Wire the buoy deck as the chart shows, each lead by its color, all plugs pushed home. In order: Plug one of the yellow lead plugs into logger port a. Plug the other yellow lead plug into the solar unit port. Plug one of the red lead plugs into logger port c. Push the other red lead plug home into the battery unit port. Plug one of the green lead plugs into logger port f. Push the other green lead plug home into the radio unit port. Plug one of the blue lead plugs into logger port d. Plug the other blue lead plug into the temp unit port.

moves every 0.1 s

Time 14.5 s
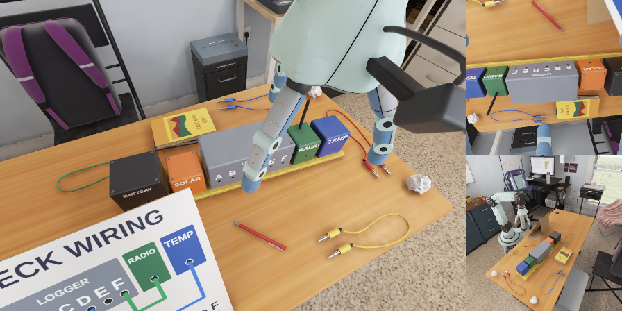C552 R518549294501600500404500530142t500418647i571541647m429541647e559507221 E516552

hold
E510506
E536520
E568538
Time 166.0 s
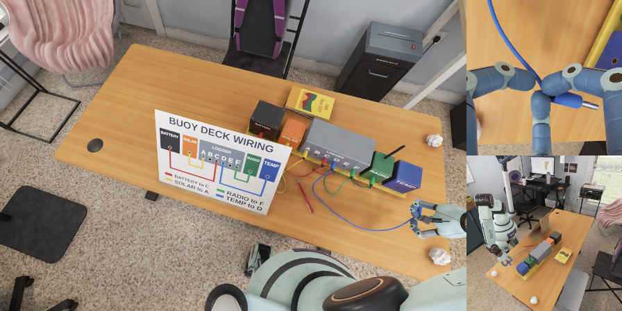C566 R644686276485596525555488582007t500482633i509501628m493501625e621544255 E517566

R485515511502497498500
R484517512503497498500
R486514511503497498500
R490512509502498498500
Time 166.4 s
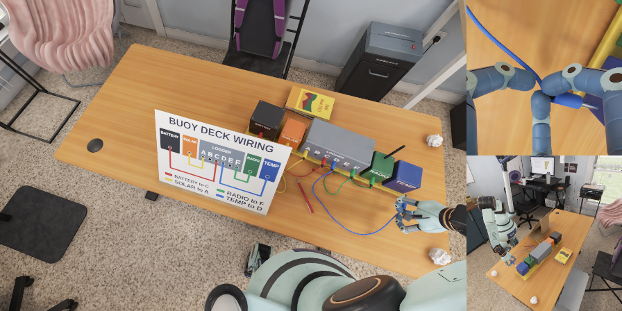C566 R637692281486595527551483584007t500482633i509501628m493501625e622548260 E517566

R492510508501498499500
R494509507501498499500
R497508506
R500505507
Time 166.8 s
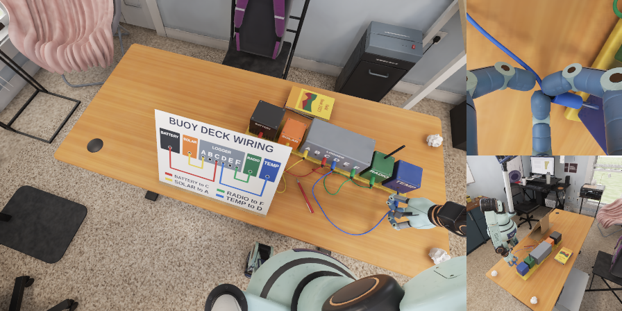C566 R635696284486595528549482585007t500482633i509501628m493501625e623551263 E517566

R502502507
R503500507
R504500507
R504500508
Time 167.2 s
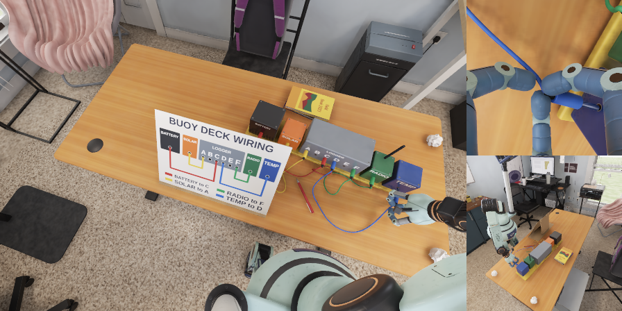C566 R636696287486595528549482585007t500482633i509501628m493501625e622552265 E517566

R503500507
R502500504
hold
hold
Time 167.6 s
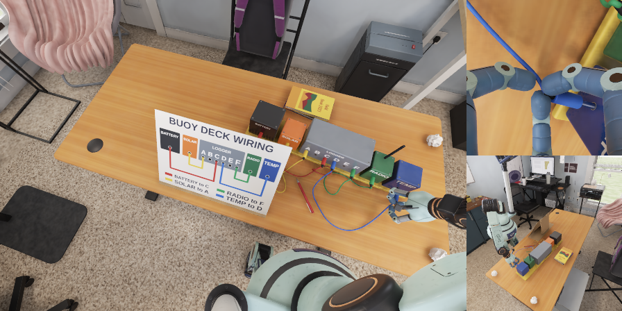C566 R637696289487595528549482585007t500482633i509501628m493501625e622553266 E517566

R502500504499499501500
R503500508
R504501509498499501500
R505501510498499501500
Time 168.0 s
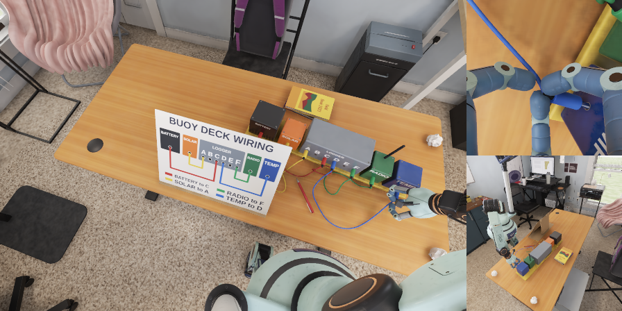C566 R638696291485595526548484586007t500482633i509501628m492500625e622554267 E517566

R505500511
R505500511
R506500512
R507500513
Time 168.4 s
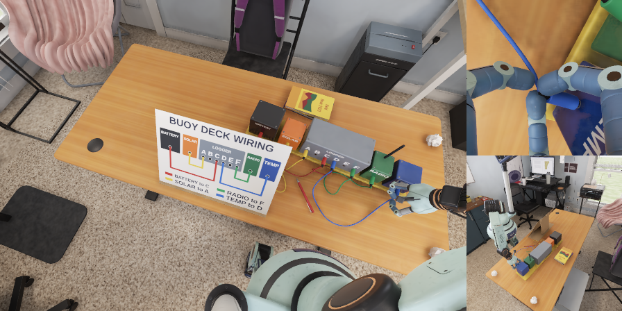C566 R640696295484595525548485586008t500481633i509498626m492496623e622555269 E517566

R505500510
hold
hold
R501500502
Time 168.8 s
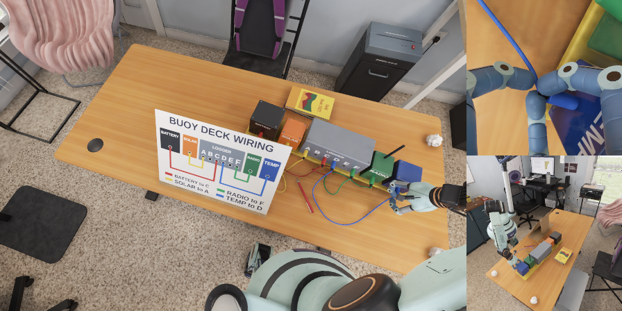C566 R640697296484595526548485586008t500481633i509498626m492496623e621555270 E517566

R499500498
R498500496
R498500495
R498500496
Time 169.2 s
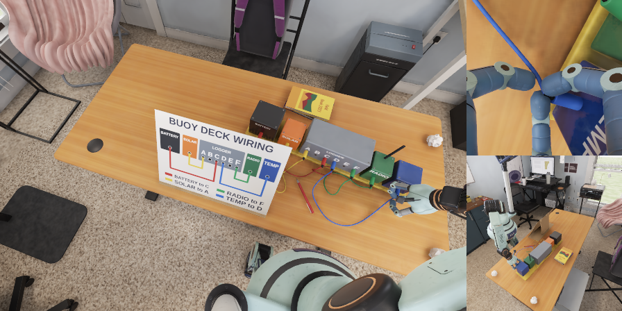C566 R640696293484595525548485586007t500482633i509502628m492501625e621554268 E517566

hold
hold
hold
Ri508508506m490509509
Ri510509506m488510510
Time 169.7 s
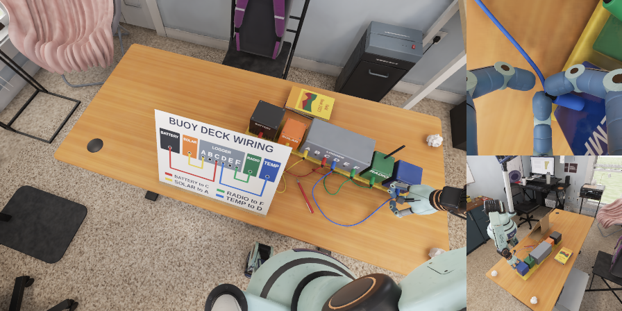C566 R639696293484596525548485587012t500482633i511506630m490505629e621554268 E517566

Ri510509506m487511510
R500499500i505503502m494504503
R501493498i500499500m501499499
R502486495i498498499m504497498
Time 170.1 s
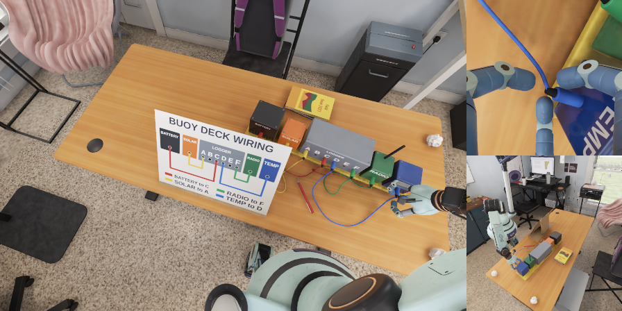C566 R640694292484595525548485586024t500482633i518511634m482511634e621553268 E517566

R501478494499500499500m503498498
R501471495497499498500i498499499
R500462498495499497500
R499456500493499496500
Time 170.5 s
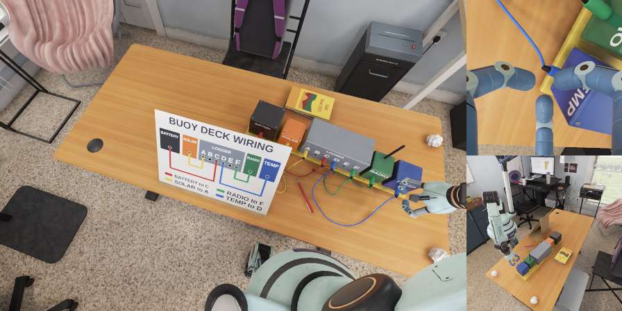C566 R640680291488597520547487588021t500482633i516509633m484509633e615542265 E517566

R498452502491499495500
R498450504491499495500
R498453505491500495500
R498455504491500495500
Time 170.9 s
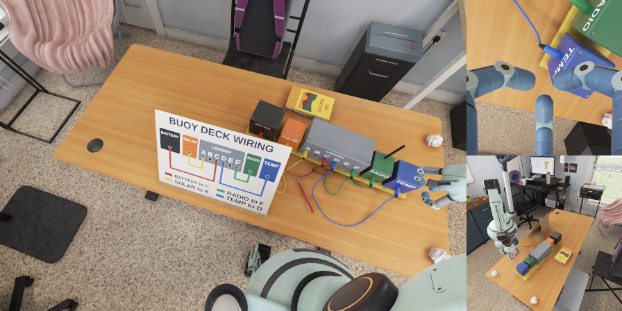C566 R640659292496600508545495589020t500482633i516509633m484509633e600527263 E517566

R498461503492500496500
R498469503493500496500
R499483502
hold
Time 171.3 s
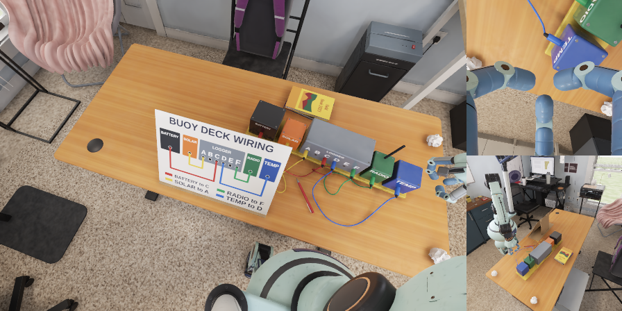C566 R639648293500600500545499589020t500482633i516509633m484509633e591520261 E517566

R501500500499500500500
hold
hold
hold
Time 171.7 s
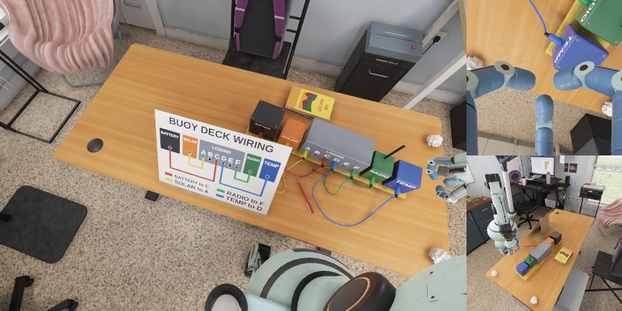C566 R639648293501600500545500589020t500482633i516509633m484509633e591520261 E517566

hold
hold
hold
hold
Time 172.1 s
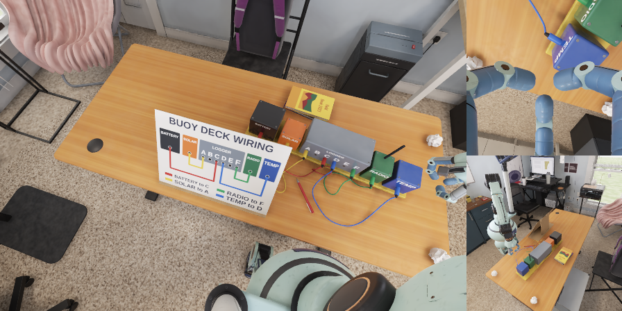C566 R639649293501600500545500589020t500482633i516509633m484509633e591520261 E517566

hold
hold
hold
hold
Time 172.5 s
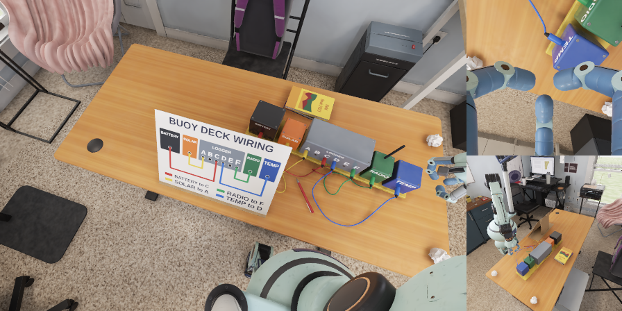C566 R639649293500600500545500589020t500482633i516509633m484509633e591520261 E517566

done
